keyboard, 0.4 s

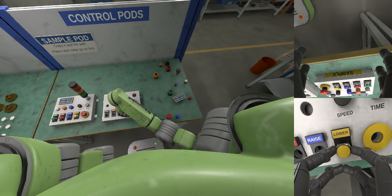R -153 694 237, -1 100 0, 100 1 -3, 20, tips 19 -17 145, 18 20 145, -18 5 141, -18 -5 141. L -585 647 -47, 3 95 32, -99 0 10, 126, tips 18 74 147, 18 -74 147, -18 -74 147, -18 74 147. Base. Head -10 62. Camera 771, 0 88 47, 100 0 0

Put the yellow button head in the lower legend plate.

R> f5 s1 x15 L> s1
